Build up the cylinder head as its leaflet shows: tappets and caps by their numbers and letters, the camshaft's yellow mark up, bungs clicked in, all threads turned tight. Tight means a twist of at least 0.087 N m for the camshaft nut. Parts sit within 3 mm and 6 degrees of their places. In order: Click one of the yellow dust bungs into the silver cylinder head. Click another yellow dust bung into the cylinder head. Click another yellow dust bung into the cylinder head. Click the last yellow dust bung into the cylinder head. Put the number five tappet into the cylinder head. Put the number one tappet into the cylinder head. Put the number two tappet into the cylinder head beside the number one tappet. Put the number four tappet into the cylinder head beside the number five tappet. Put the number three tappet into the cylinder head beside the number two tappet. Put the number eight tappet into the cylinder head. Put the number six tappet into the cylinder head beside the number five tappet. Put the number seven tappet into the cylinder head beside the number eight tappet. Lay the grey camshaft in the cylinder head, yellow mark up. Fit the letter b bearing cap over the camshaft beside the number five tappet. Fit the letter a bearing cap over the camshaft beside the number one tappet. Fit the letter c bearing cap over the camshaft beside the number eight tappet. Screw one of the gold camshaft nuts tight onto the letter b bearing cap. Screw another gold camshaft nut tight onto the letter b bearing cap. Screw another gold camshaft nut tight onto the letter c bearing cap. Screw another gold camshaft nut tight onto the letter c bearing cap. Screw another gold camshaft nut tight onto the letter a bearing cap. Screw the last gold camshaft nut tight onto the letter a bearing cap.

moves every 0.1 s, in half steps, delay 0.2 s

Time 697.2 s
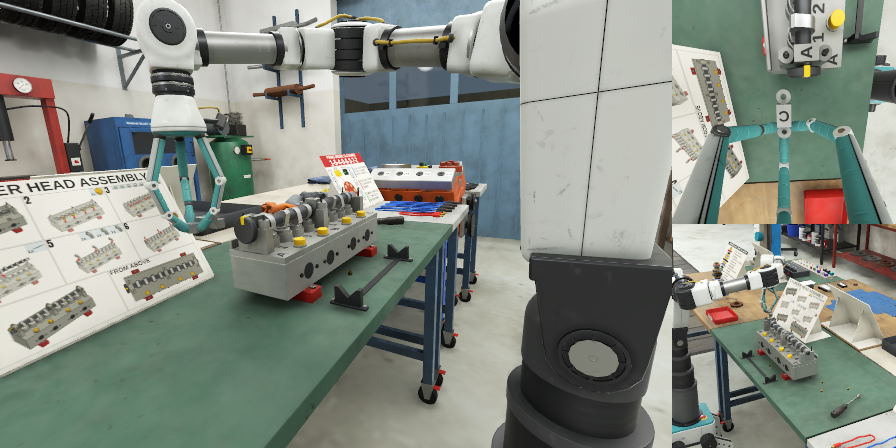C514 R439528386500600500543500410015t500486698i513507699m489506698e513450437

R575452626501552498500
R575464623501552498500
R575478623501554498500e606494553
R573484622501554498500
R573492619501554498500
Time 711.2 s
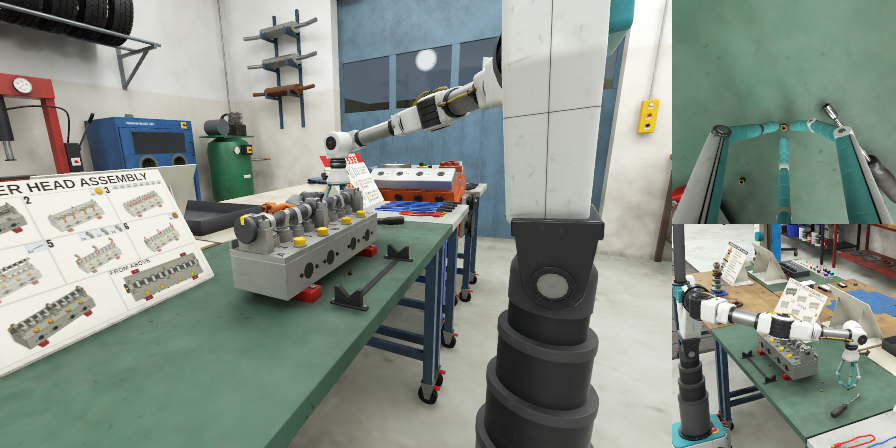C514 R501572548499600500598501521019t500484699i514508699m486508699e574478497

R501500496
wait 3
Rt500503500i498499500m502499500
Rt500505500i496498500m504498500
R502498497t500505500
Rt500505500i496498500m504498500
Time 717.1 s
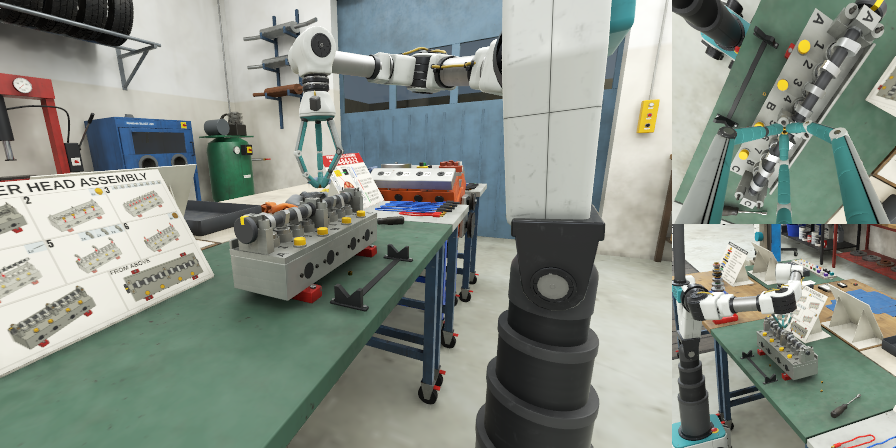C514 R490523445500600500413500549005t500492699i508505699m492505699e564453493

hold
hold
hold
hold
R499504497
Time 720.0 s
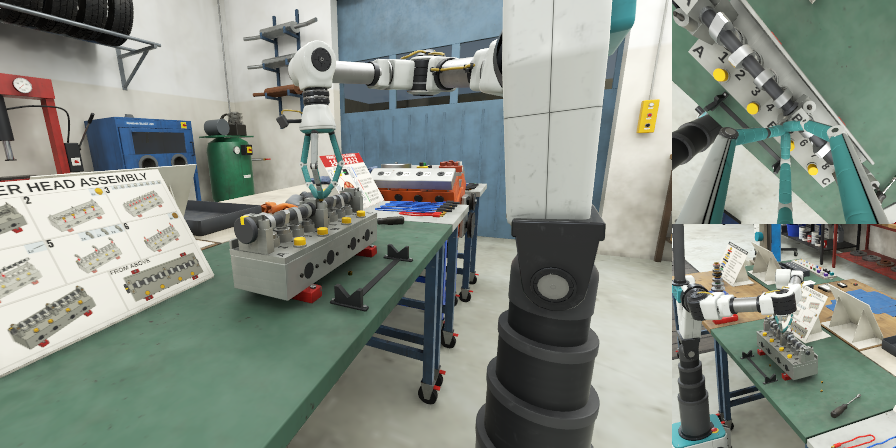C514 R490529445501600500528500596000t500496697i507501697m495504698e564454493

R503502499500636500500i480489491
R501502498500636500500
R501502498500636500500t500498501i499501501m501500501
R501502498500636500500t500505499i490496497m509495497e505480496
R501504498500636500500t500512495i482491492m518490492
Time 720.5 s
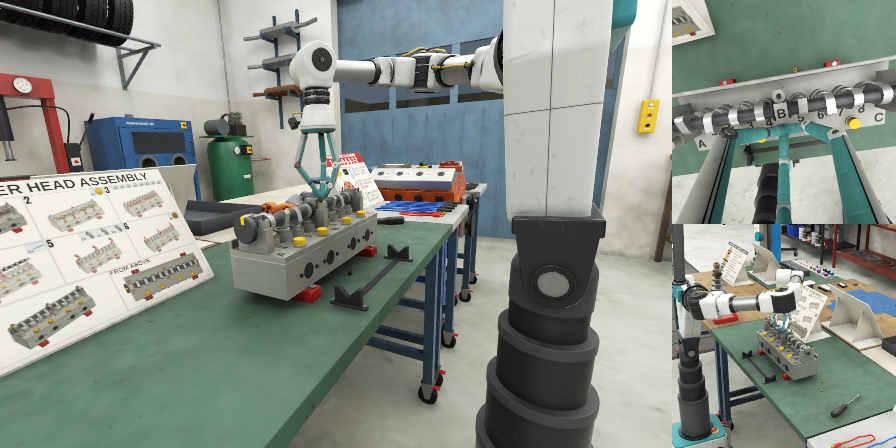C514 R490529445500600499596500527000t500496697i506502697m495503697e565453493

R501504498501636498500t500515494i479490490m520488490
R501504498501638498500
R501504498500638500500e506486499
R502504497500636500500
R502504497500636500500
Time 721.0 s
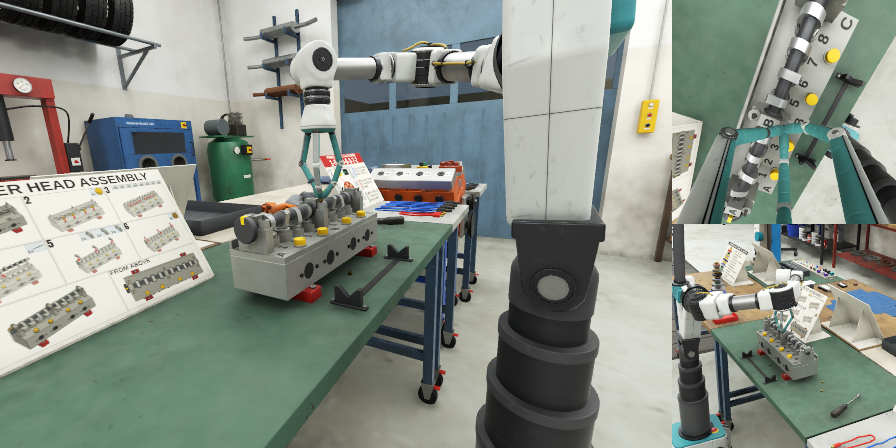C514 R490529445499600500574500433000t500496698i506502698m495503698e565449493

R502504497498636499500
R501504498498636499500e504488498
R502504497500636500500
R502504497501604498500
R502504497500560500500t500514494
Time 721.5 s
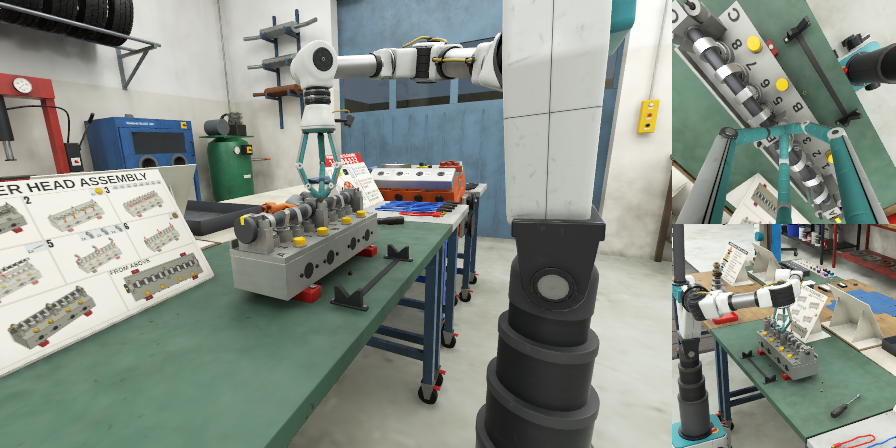C514 R490529445499600500482500402000t500496698i506502698m495503698e566446492

hold
R501504498500506500500
hold
hold
R499498497500500500500
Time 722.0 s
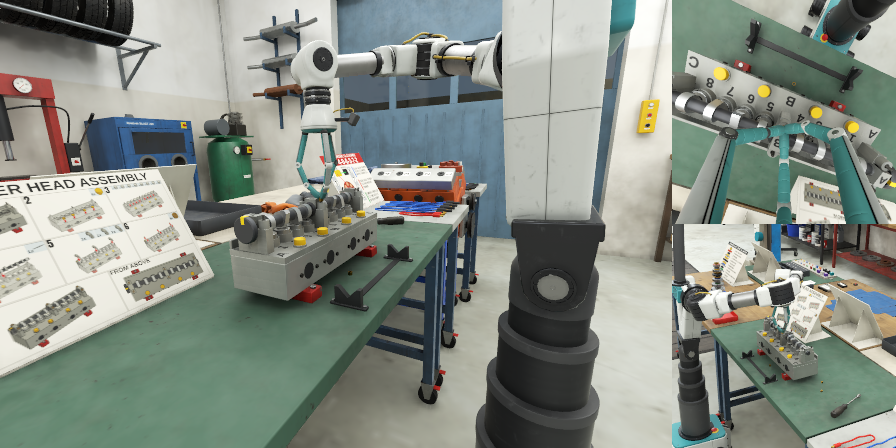C514 R490529445499600500439499420000t500496697i506502698m495503698e566444491

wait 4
R502500497t500512495i482491492m518489491
Rt500502498i492496496m507496496
R502496497t500492501i504503500m495502500
R502492497t500488502i508506502m491505502
R501484498m491505502
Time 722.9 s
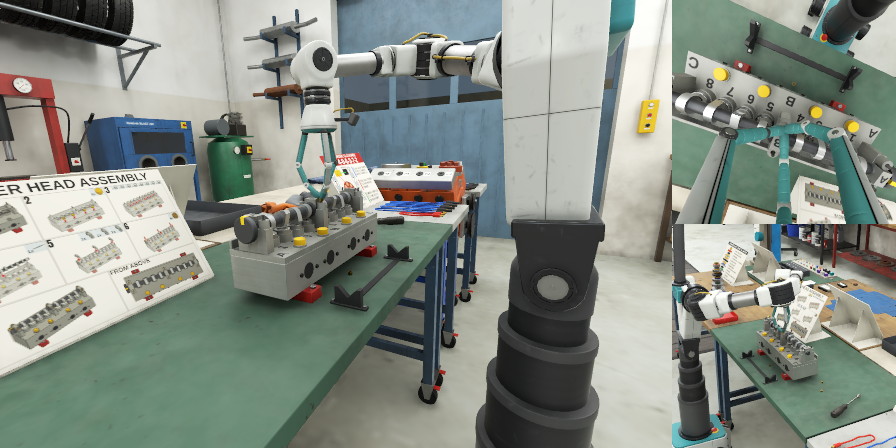C514 R490529445499600500439500421000t500496697i506502698m495503698e566444491

R501478498
hold
Ri501500500
R501496496
hold
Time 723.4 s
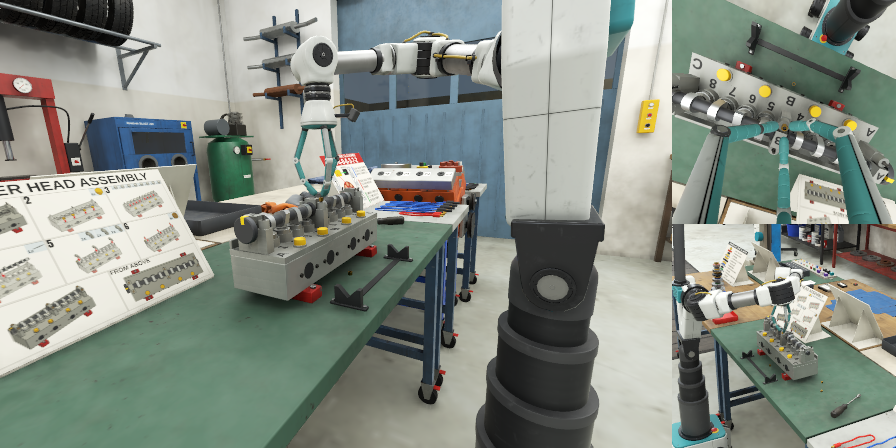C514 R491526445499600500439500421019t500484699i513508699m486508699e566443491

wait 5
R501502496501500498500t500504500i496498500m504498500
R499506497499492497500
R499506497499450497500t500504500i496498500m504498500
R499504497501402498500i497498499m503498499
R502500497500368500500t500508497i490494496m510494496e499520504
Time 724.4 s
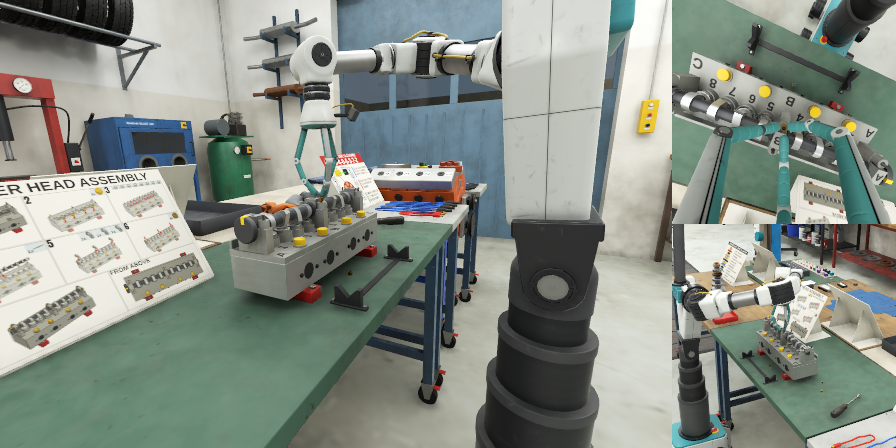C514 R490527445500600500441500419012t500487699i511506699m489506699e566443491

R502498497502354501500t500501499i498499499m502499499
R499496497500352500500t500506498i492495497m508495497
R499498497502350501500t500497502i504502502m497502502e502514504
R499500497500350500500t500501500i497499499m503499499
R501498496500350500500t500497502i504503502m497503502
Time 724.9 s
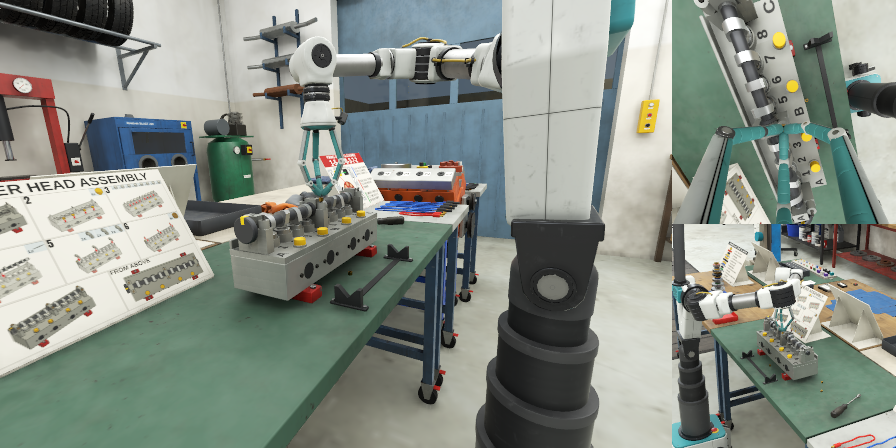C514 R491527445500600500534500406000t500493698i505502697m495502697e565447492

R502498497500350500500m497502501
R501498498500350500500t500498501e506518506
R501498498502350501500
R502498497500350500500
R502498497500350500500e506518506
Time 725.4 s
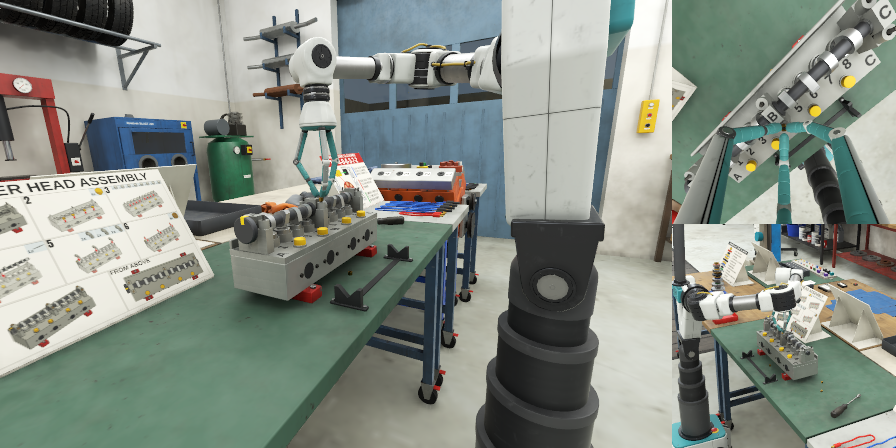C514 R490527445500600500599500489008t500489700i509505700m491505699e565450493

R501498498500350500500
R499498497500350500500e506510502
R499498497500350500500
R499496497500350500500
R499496497500350500500
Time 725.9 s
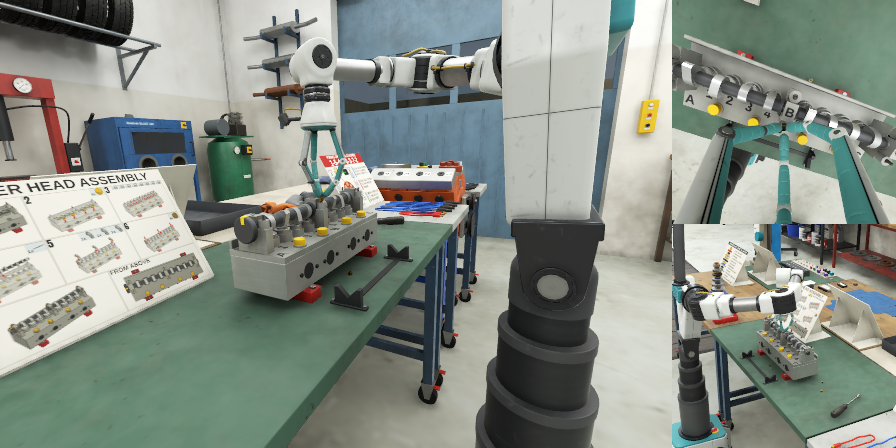C514 R491527445500600500554500584008t500489699i509505700m491505699e565453493

R502498497500350500500e507512504
R501498496500350500500
R501498496500350500500
R501500496500350500500
R499508497500352500500e501518503
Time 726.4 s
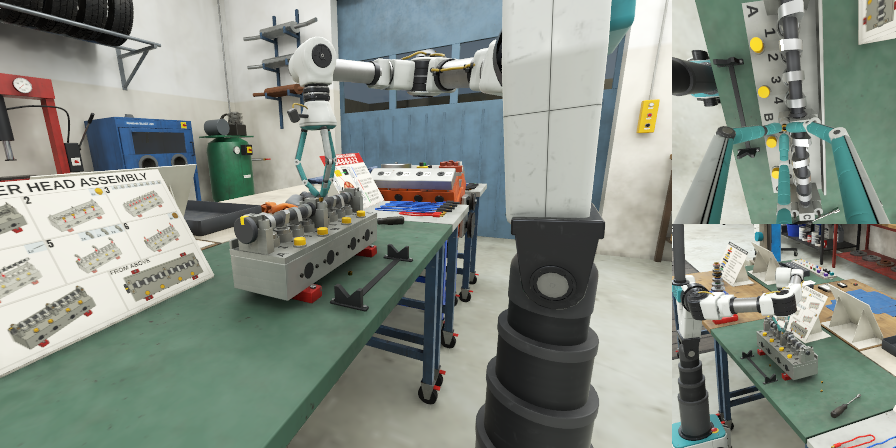C514 R491527445500600500449500586008t500489699i509505700m491505699e565455494

R501514498500360500500e501518503
R501514498500400500500e505510503
R501506498500446500500e503508502
hold
Ri499500500m500501501
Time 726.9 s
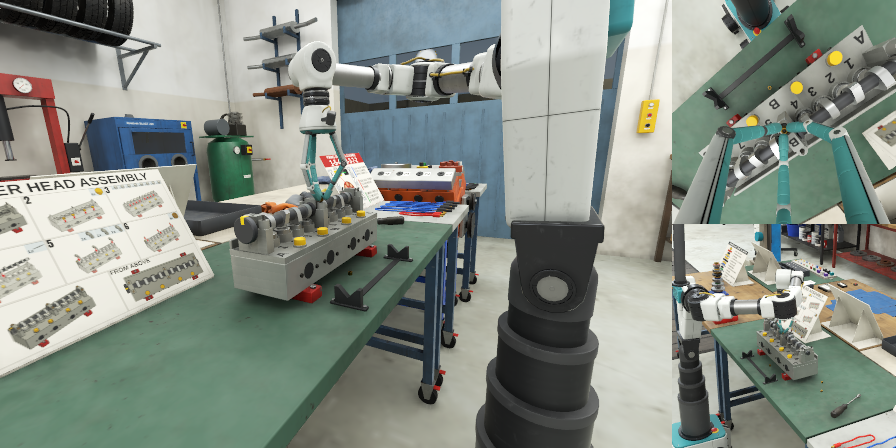C514 R490529445500600500400500508008t500489699i510505700m491504699e564459494

Rm500501501
Rt500503500i497498500m499502501
R501504496t500505500i499499500
R499506497t500505500
R499506497t500503498i494496497m505498498
R499506497500508500500t500506496i489494495m509496497
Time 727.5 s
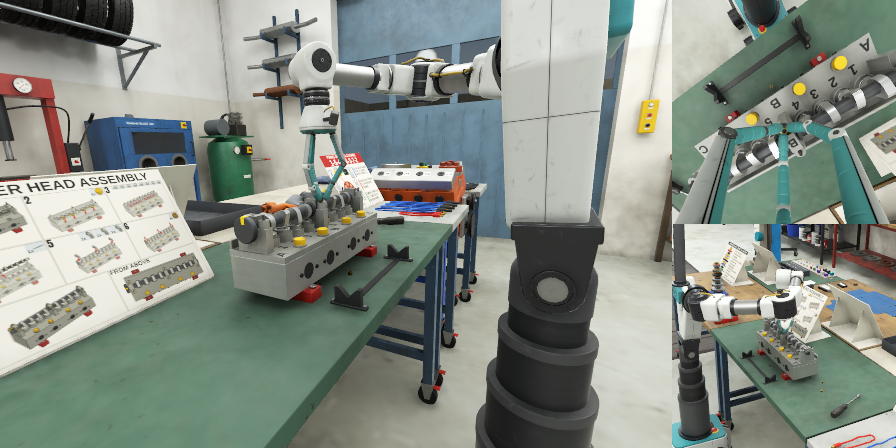C514 R491529445500600500400500503007t500491700i509505700m491504699e564459494

R499506497500550500500t500508496i488493495m510495497
R501504496500598500500
R502504497500634500500e509494501
R499504497500648500500i487494496m511494497
R501502498500652500500t500509497i486494495m512493496
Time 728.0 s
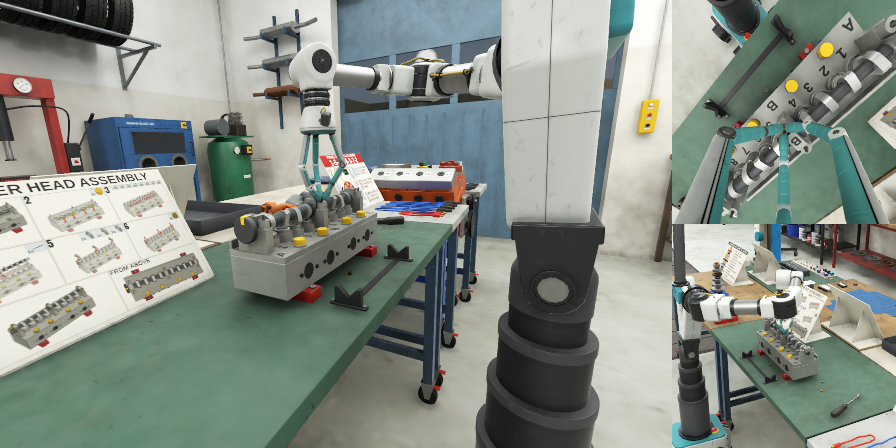C514 R490530445500600500407500536005t500492698i508504699m492504698e564459494

R502504497500652500500t500510497i484493494m512492495e508498503
R501506498498652499500t500505499i490498497m507495498
R502508497498652499500i493496497m506497498e504494501
R502508497500652500500t500504499i492495497m507496497e504494501
R502508497500652500500t500505498i490494496m509495496e507488500
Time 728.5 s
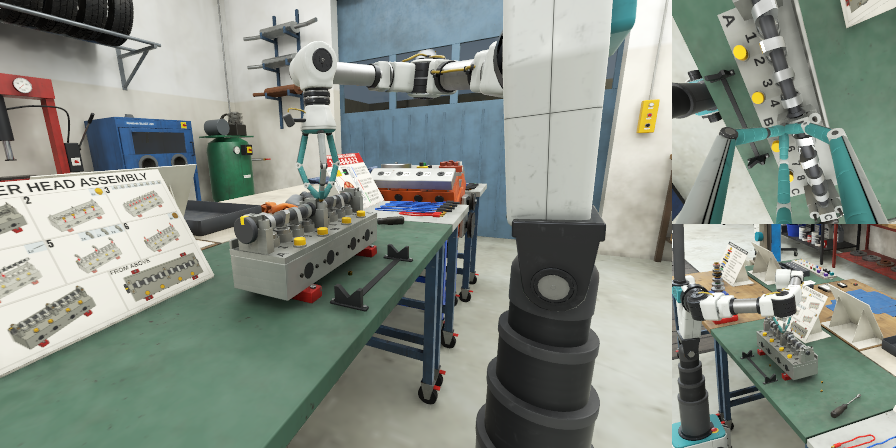C514 R490529445500600499489501599000t500496697i505503698m494503698e565457494

R502508497500652500500t500506498i488494496m510494496
R502508497498652499500t500507498i487493495m511493496
R502508497498652499500t500508497i486492494m513492495
R502508497499652497500t500509497i484491494m514492494e502494501
R502508497501652498500t500510496i483491493m515491493e503488499
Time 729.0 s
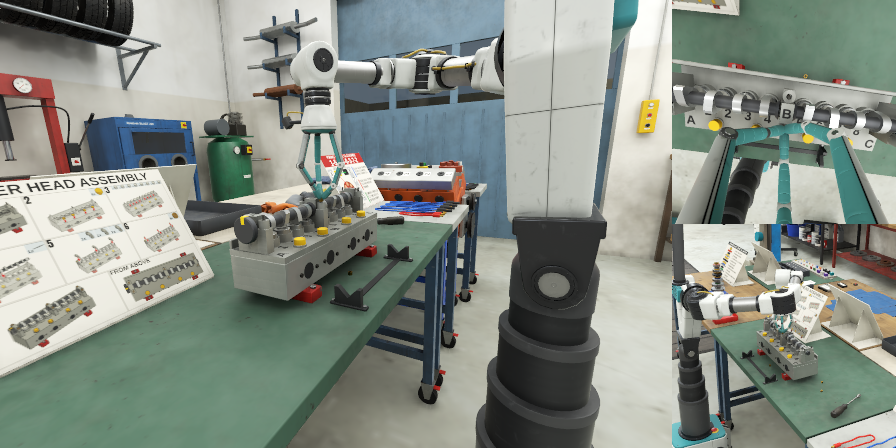C514 R490529445499600500584501554000t500496697i506503698m495504698e565454494

R501508496501652498500t500512495i482490492m517490492e499486497
R501508496500652500500t500513495i481489491m518490492e504492501
R502508497500652500500i480489491m519489491e504494501
R501508496500652500500e503492499
R501508496498652499500e503492499
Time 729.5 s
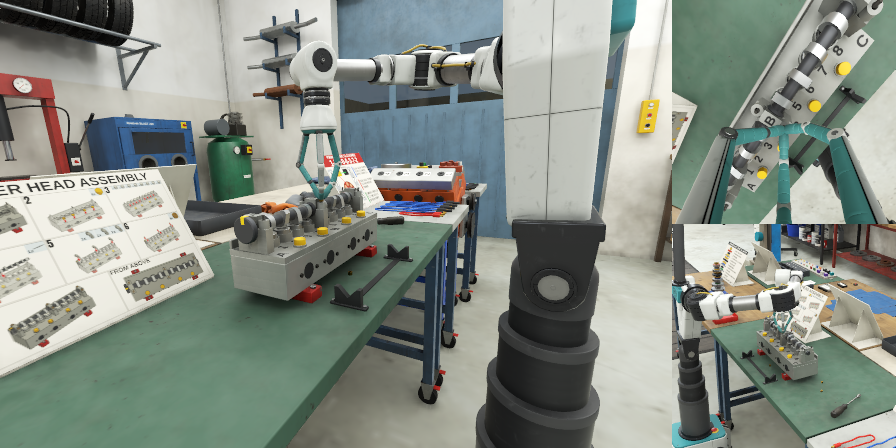C514 R490529445499600500586501449000t500496697i505503698m494503698e565451493

R501508496498652499500e499492497
R501508496498652499500e501492498
R501508496500652500500e502488497
R501508496500644500500
R501508498500604500500
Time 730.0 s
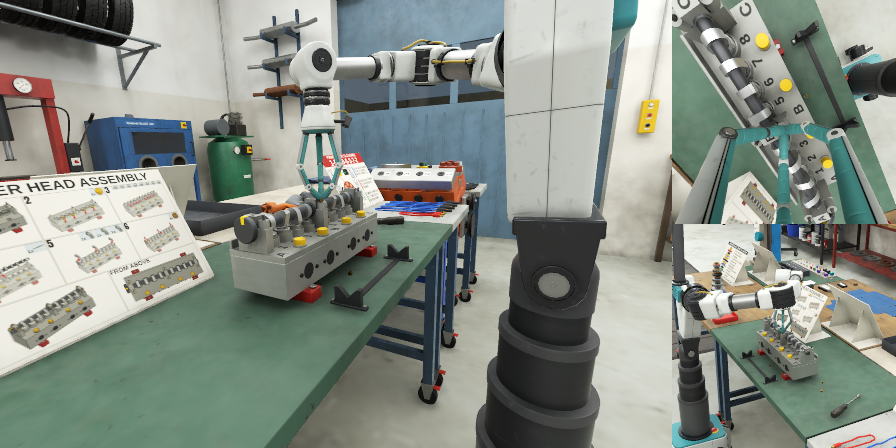C514 R490529445500600500492500400000t500496697i505503698m494503698e565448492

hold
hold
hold
hold
R501496496i481489491
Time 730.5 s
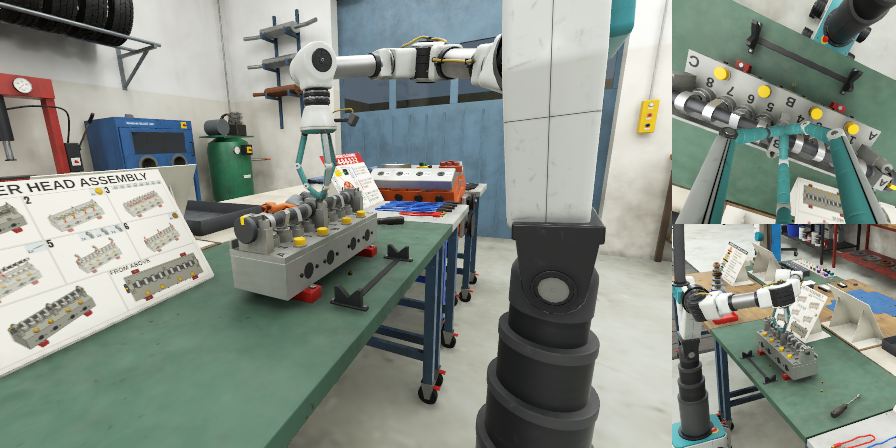C514 R490529445500600500441500420000t500496697i505503698m494503698e565446492

R501484496501492498500t500509497i486492494m514493494
R501482496501452498500t500501500i496498499m504498499
R502484497500406500500t500495502i503502501m497502501
R502492497500374500500t500494502i504502501m496502502e507514507
R501498498500360500500e507514507
R499498497500358500500
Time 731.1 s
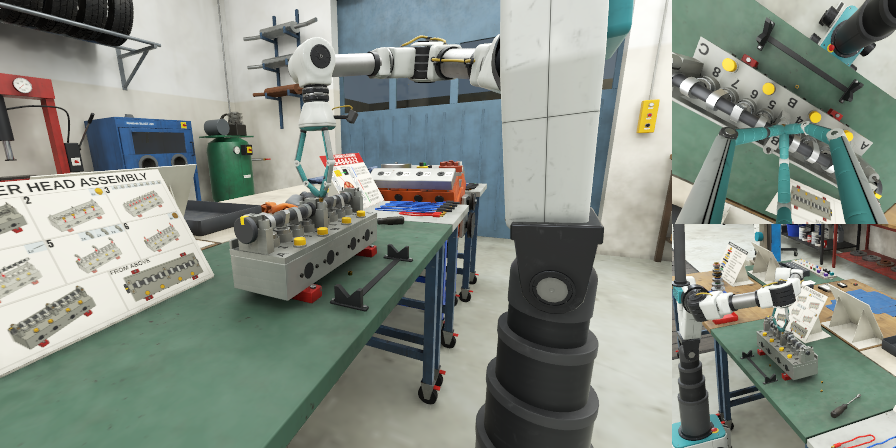C514 R490527445500600500461500408000t500494698i506503699m494503698e565446492

R501498496500356500500
R501498498500356500500
R501498498502356501500e506518506
R501498498502356501500
R501498496500356500500
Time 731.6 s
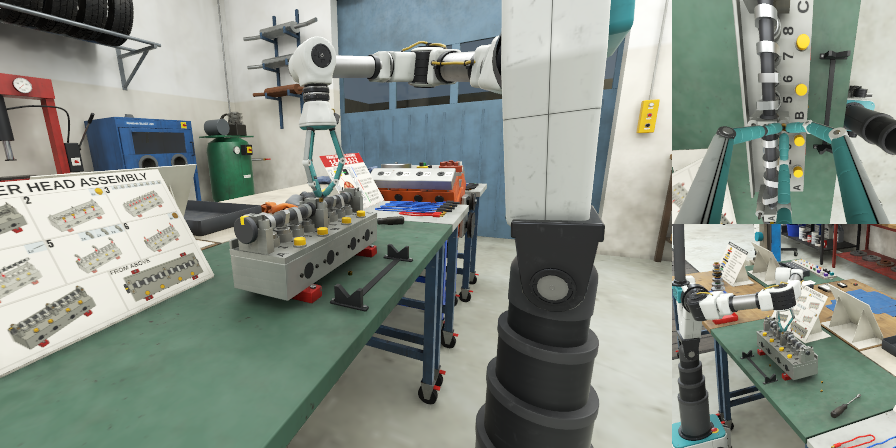C514 R490527445500600500560500420007t500490699i508505699m491505700e565450493

R501500496500356500500e503512502
R499500497500356500500
R501498498500356500500
R502496497500356500500
R501498498500356500500e508514505
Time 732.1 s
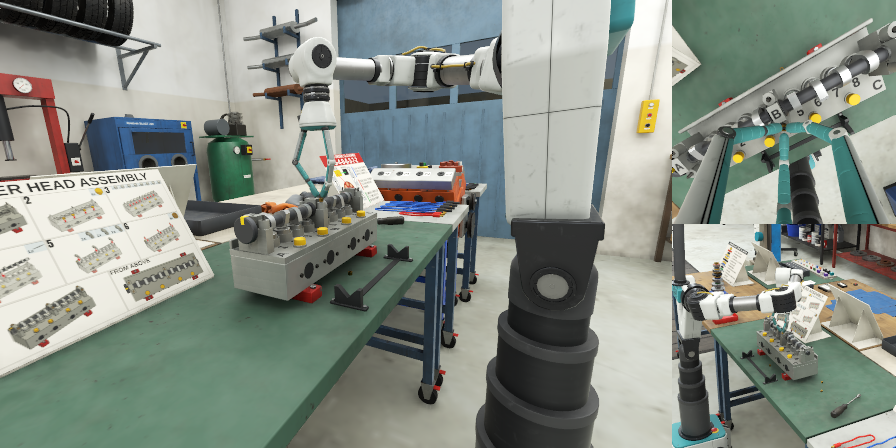C514 R490527445500600500599500514007t500490699i509505699m491505700e565452493

R499498497500356500500
R501498498500356500500
R501498496500356500500
R501508496500356500500e504518505
R501516496500364500500e503516502
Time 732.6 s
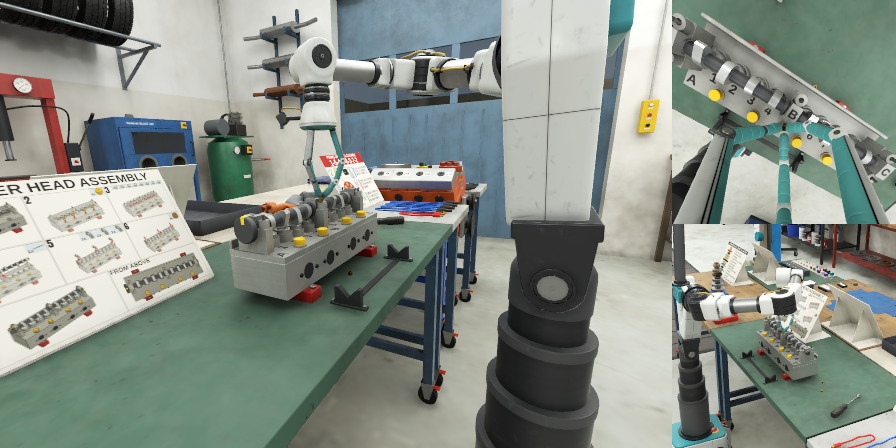C514 R490527445500600500536500593007t500490699i509505699m491505700e565455494

R499514497500404500500
R499504497500450500500
hold
R499502497500496500500i501500501
Ri502500501
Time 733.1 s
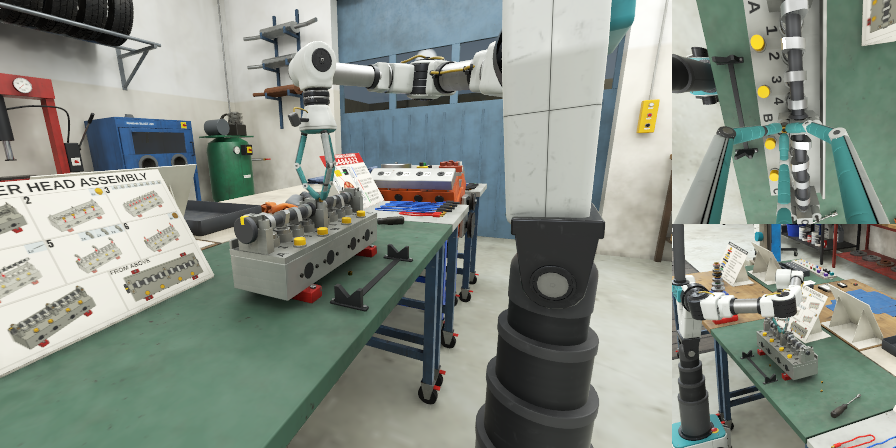C514 R490529445500600500455500589007t500490699i508505699m491505700e564458494

hold
Rt500503500
R502504497t500505500
R502506497t500501500i502501501
Rt500505497i493496497m509494496
R501506498500510500500t500506497i492495497m511494496
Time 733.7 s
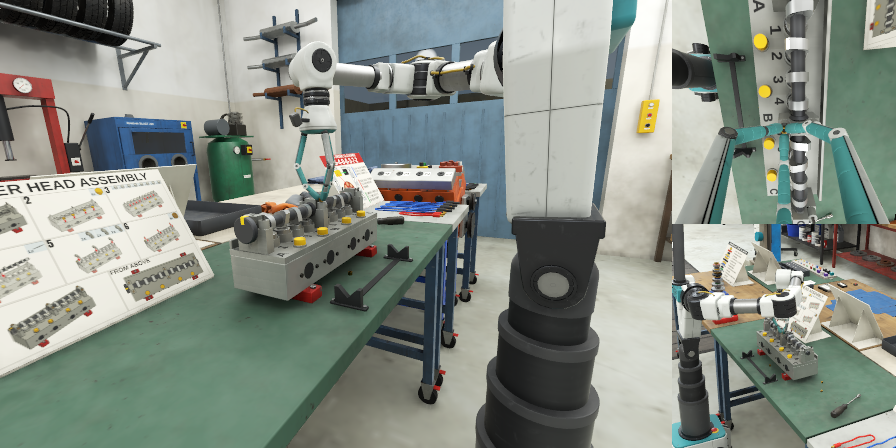C514 R490529445500600500453500588006t500492700i507505699m491506700e564458494

R501506498500548500500m510494496
R502504497500594500500i494496499m509495497
R502506497500628500500i495497499e506496502
R501506498498642499500
R502506497498646499500
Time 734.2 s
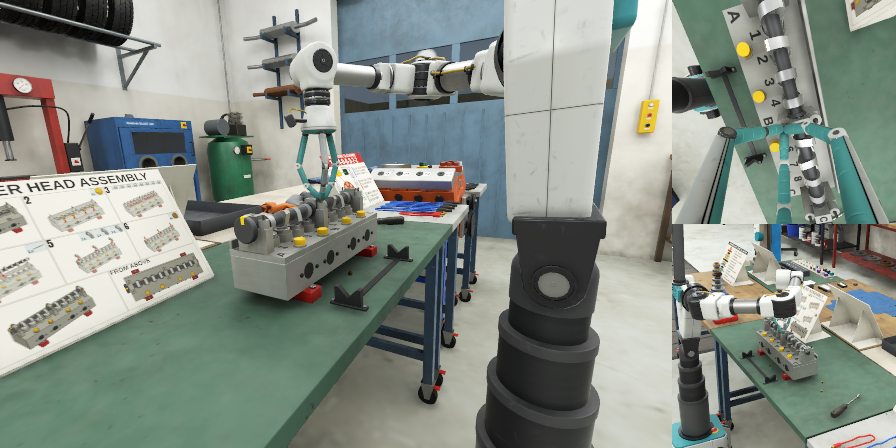C514 R490529445499600500483500599001t500493698i505503698m493505699e565458494

R502506497498646499500t500503499i493496497m507495497e503494499
R502506497501648498500t500504499i491496497m509494497
R501506496501646498500t500506498i490495496m510493496
R501506496500646500500t500507498i488494496m511493496e503490499
R502506497500646500500t500508497i487493495m513492495
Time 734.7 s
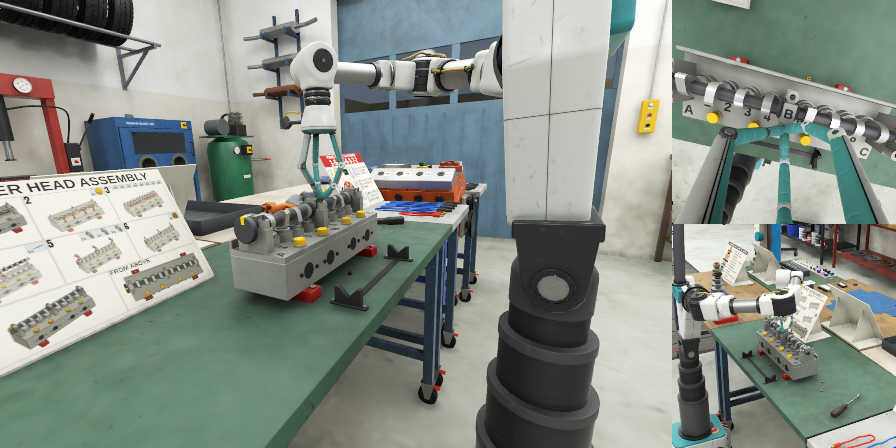C514 R490529445499600500578501563000t500495698i506503698m495504698e565456494

R502506497500648500500t500509497i486492494m514491494
R502506497498648499500t500510496i485492493m515491493
R501506498498646499500t500511495i483491492m517490492
R502506497500646500500t500512495i482490492m518489492e504486498
R501506496501646498500t500513495i481490491m519489491
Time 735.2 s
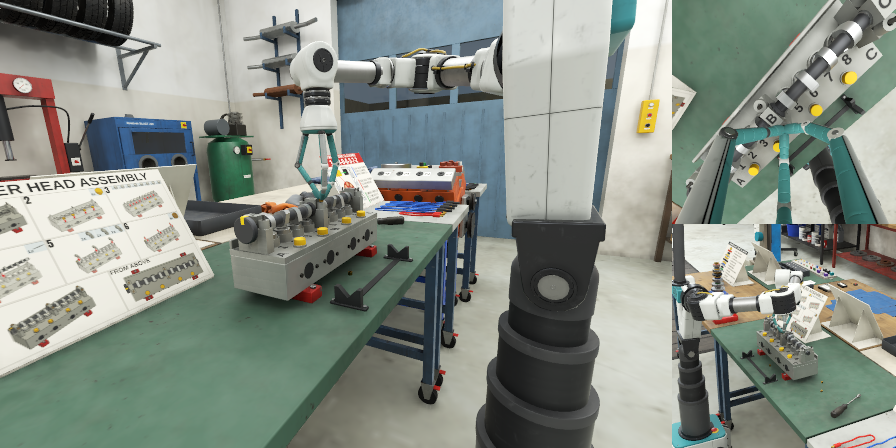C514 R490529445499600500593501462000t500495697i506503698m495503698e565453493

R499506497501648498500
R501506498498648499500i481490491
R501506498500646500500e507488500
R501506498500646500500
R502506497501638498500
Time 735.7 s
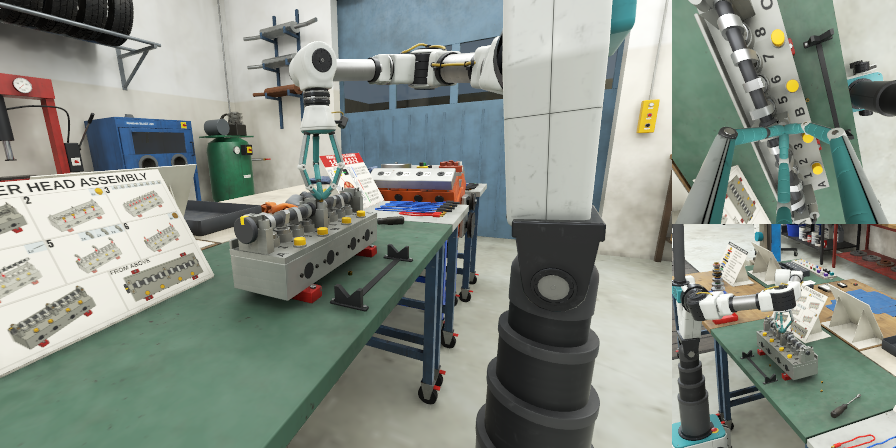C514 R490529445500600500511500401000t500495697i505503698m495503698e565451493

R501506498498600499500
R502506497498554499500
hold
R502506497
hold
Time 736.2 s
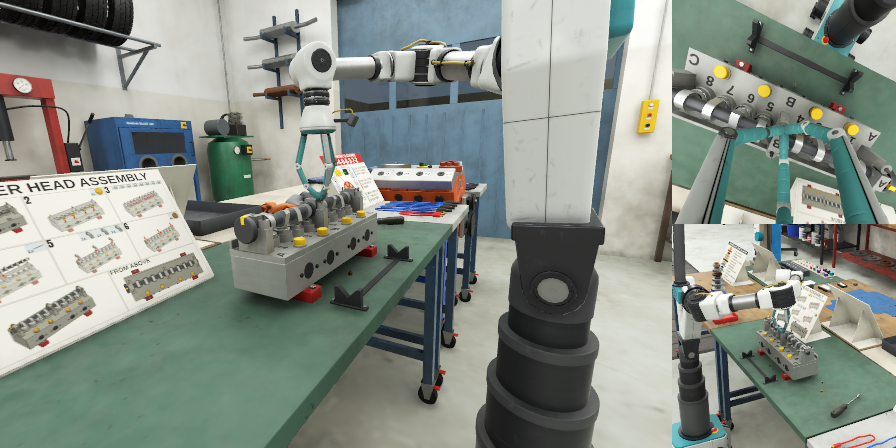C514 R490529445500600500441500419000t500495697i505503698m495503698e565448492

R502504497
R502494497t500509497i487493494m514492494
R502484497501492498500t500501500i496498499m504498499
R502482497501452498500t500495502i503502501m497502501
R502484497502406501500t500494502i504502502m496502501e503504502
R502492497500374500500e506512506
R501496498500360500500m498501501e504514505
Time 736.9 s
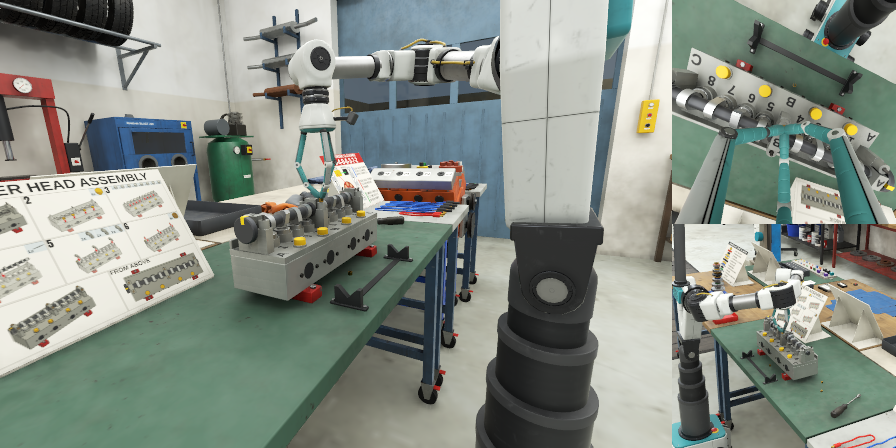C514 R490528445501600500446500416000t500494698i506503698m495503698e565448492

R502500497500358500500
R499500497500356500500
R499498497500356500500
R499498497502356501500e505510503
R501498498502356501500
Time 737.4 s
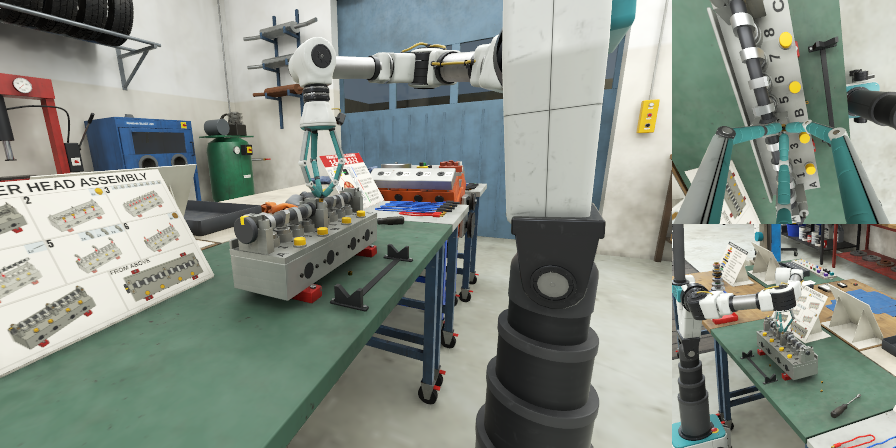C514 R491527445500600500541500409008t500489699i509505700m491505700e565451493

R502498497500356500500
R502496497500356500500
R502498497500356500500e508516505
R499498497500356500500
R499498497500356500500
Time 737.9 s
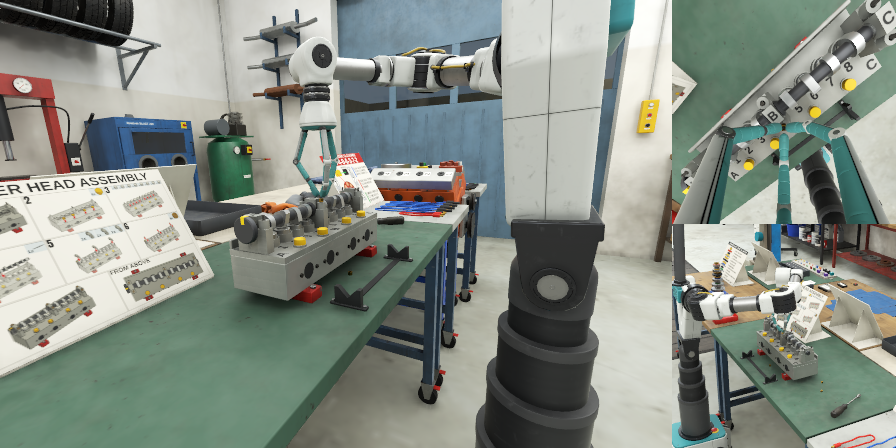C514 R491527445500600500600500492008t500489699i509505700m491505700e565453493

R499498497500356500500e507510504
R499498497500356500500
R502498497500356500500
R501498496500356500500
R501508496500356500500e507514504
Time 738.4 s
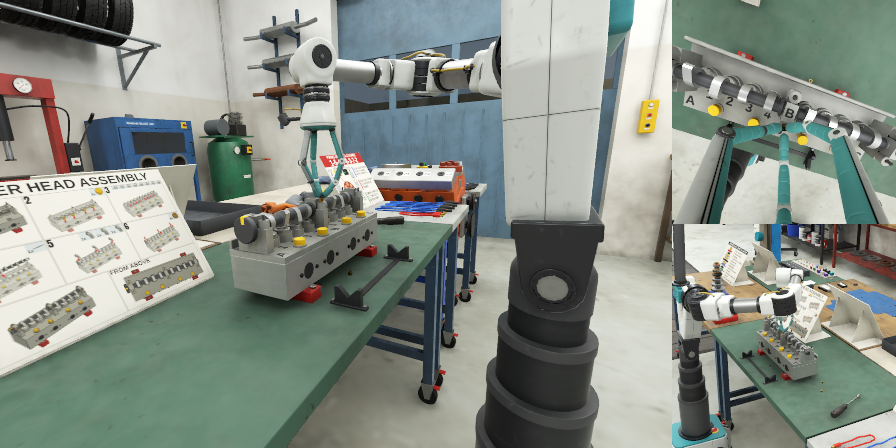C514 R490527445500600500555500584008t500489699i509505700m491505700e565455494

R499514497500364500500
R501514498500404500500
R502508497500448500500
hold
hold
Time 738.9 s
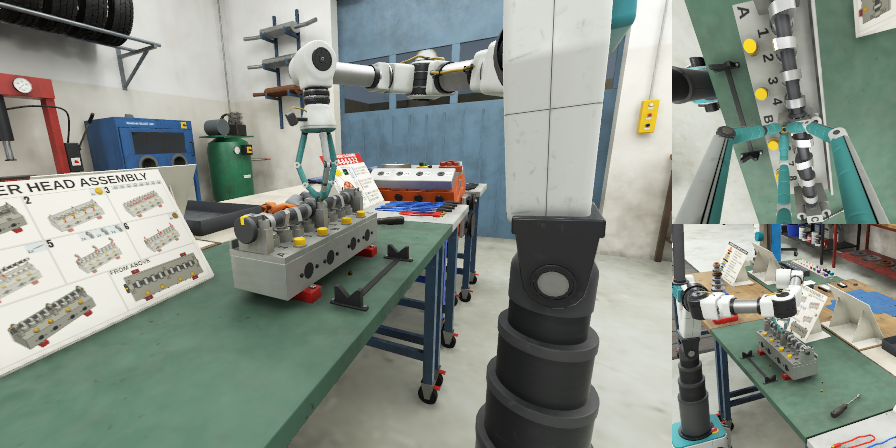C514 R491529445500600500460501592007t500489699i508505699m491505700e564458494

R499500497i502501501
Rt500503500m503499500
R499504497t500505500m504497500
R501506498t500505500i501501501m505497500
Rt500503499i497498499m505497498
R499506497500510500500t500506497i492495497m510494495
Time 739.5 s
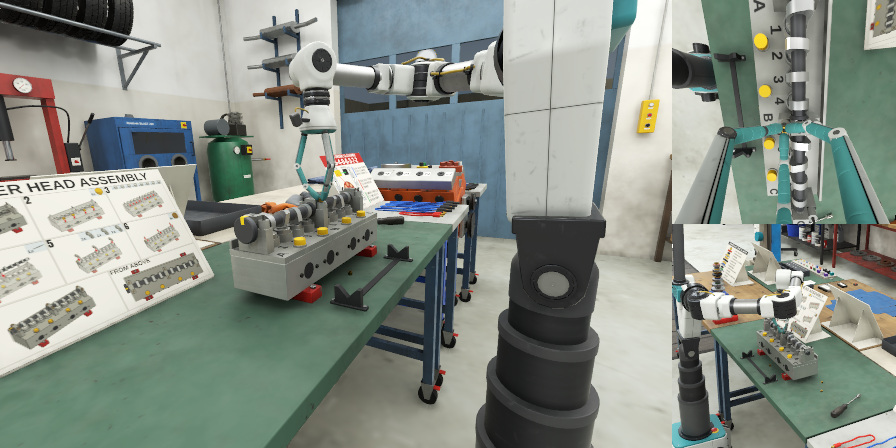C514 R490529445500600499452501588005t500491700i507505699m492505700e564459494

R499506497500550500500
R499504497500594500500
R501506498500628500500
R502506497500642500500t500503499i493496497m508496497e504496501
R502506497500646500500t500505499i491495497m509495497
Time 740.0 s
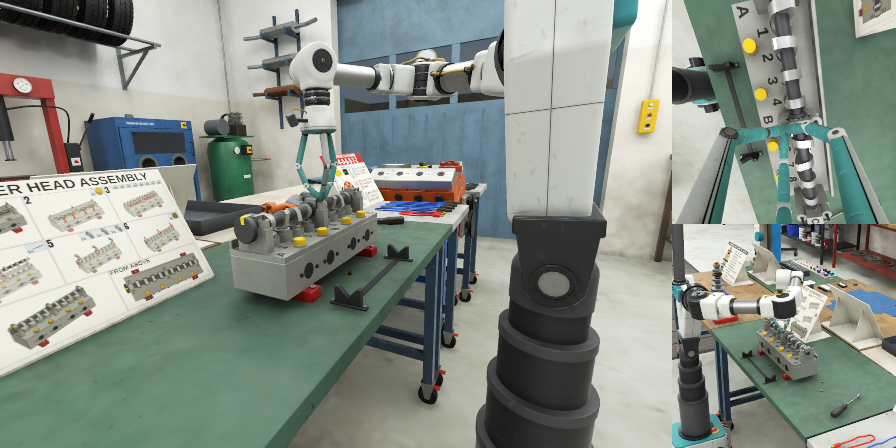C514 R490529445500600499474501596000t500496697i506503698m495503698e565459494

R501506496500648500500t500506498i490495496m511494496
R502506497500648500500t500507497i488494495m512493495e503494499
R502506497498648499500t500508497i487493495m514492495
R502506497498646499500t500509497i486492494m515492494
R502506497498646499500t500510496i484492493m516491493e501492498
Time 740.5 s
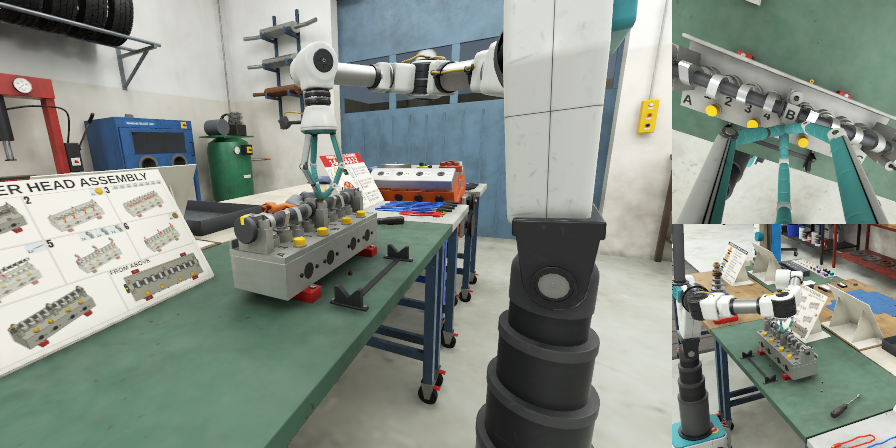C514 R490529445499600500571501571000t500496697i506503698m495503698e565457494

R501506498501646498500t500512495i483491492m517490492
R501506496501648498500t500513495i482490492m519490491
R502506497501648498500t500497502i500501501m500501501
R502506497500648500500t500504499i492496497m508496497e504492501
R501506498500646500500t500510496i484492493m516491493
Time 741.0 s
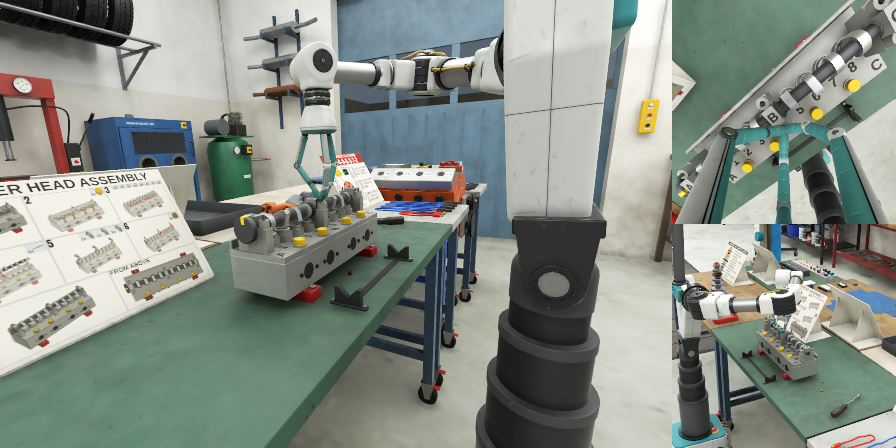C514 R490529445499600500596501472000t500496697i506502698m495502698e565455494

R501506498500646500500t500514494i480489491m520488490
R501506498498646499500
R501506498498648499500i481489491
R501506498498648499500
R502506497501640498500
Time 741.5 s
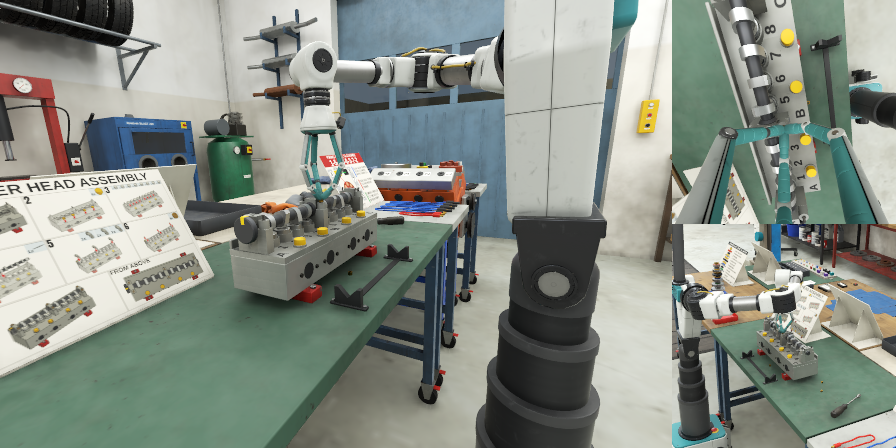C514 R490529445499600500522501403000t500495698i505503698m495503698e565453493

R502506497501600498500
hold
hold
hold
hold
